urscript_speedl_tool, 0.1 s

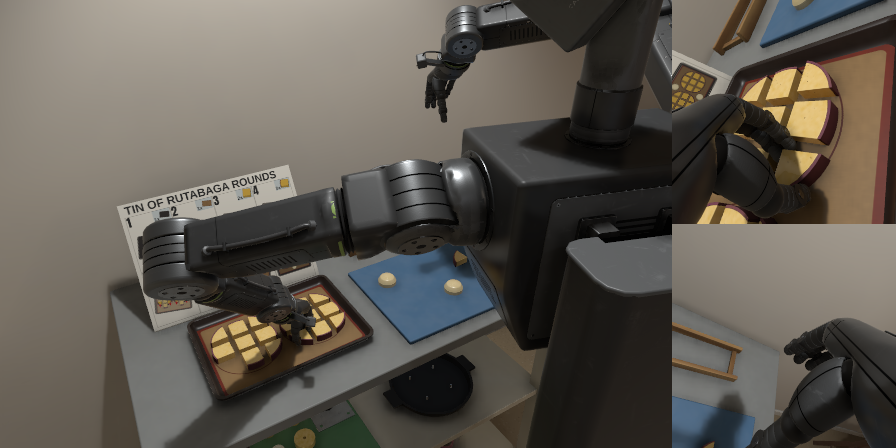R 198 352 1043, 0 100 0, -14 0 99, 81, tips 13 -10 103, 18 89 104, 3 90 105, -11 90 102, -24 88 86. L -118 758 803, -1 100 1, -29 0 -96, 28, tips 12 -19 104, 20 -60 105, 5 -59 105, -8 -35 48, -18 -35 43. Base. Camera 781, -3 51 86, 100 6 0

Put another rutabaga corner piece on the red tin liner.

speedl(in_tool([0.000, 0.000, 0.000, 0.00, 0.00, 0.00]), a=5) # right
rq_move(0) # right
set_thumb([0.000, 0.000, 0.000]) # right
set_index([0.000, 0.000, 0.000]) # right
set_middle([0.000, 0.000, 0.000]) # right
set_ring([0.000, 0.000, 0.000]) # right
set_little([0.000, 0.000, 0.000]) # right
speedl(in_tool([-0.003, 0.000, -0.056, 0.00, 0.00, 0.00]), a=5) # left
rq_move(161) # left
set_thumb([0.000, 0.000, 0.000]) # left
set_index([0.000, 0.000, 0.000]) # left
set_middle([0.000, 0.000, 0.000]) # left
set_ring([0.000, 0.000, 0.000]) # left
set_little([0.000, 0.000, 0.000]) # left
set_base([0.000, 0.000, 0.00])
